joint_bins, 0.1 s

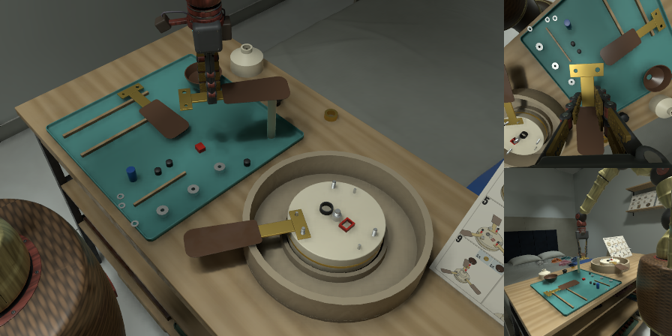R joints -18 16 29 92 1 43 45, 568 180 190, -1 1 -100, 47 88 1, 27. Torso joints 254. Base. Camera 135 -542 868, 40 54 -74, 79 -61 -1

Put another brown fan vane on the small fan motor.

138 133 126 123 128 131 97 3 128 128 128 128
